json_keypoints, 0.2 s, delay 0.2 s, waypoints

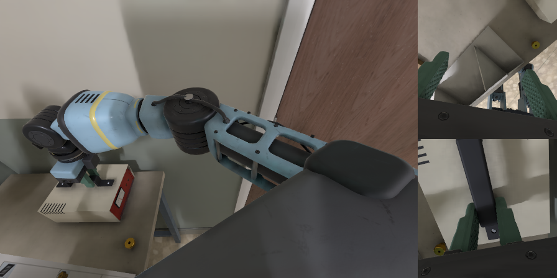R 535 119 124, 5 8 -100, 87 -49 1, 21. L 379 261 322, 0 0 -100, 0 -100 0, 90. Base. Camera 121 -42 565, 61 -36 -70, -51 -86 0
{"right": {"points": [529.0, 109.6, 243.2, 517.1, 129.0, 123.6, 553.0, 108.7, 123.9]}, "left": {"points": [378.8, 261.5, 442.2, 379.4, 206.3, 322.3, 378.9, 316.3, 322.1]}, "base": [0.0, 0.0, 0.000]}

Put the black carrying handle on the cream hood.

{"right": {"points": [528.1, 108.1, 240.7, 525.9, 122.9, 121.2, 543.5, 113.0, 121.4]}, "left": {"points": [379.4, 261.7, 442.6, 379.5, 206.4, 322.7, 379.4, 316.4, 322.5]}, "base": [-0.1, 0.2, 0.000]}
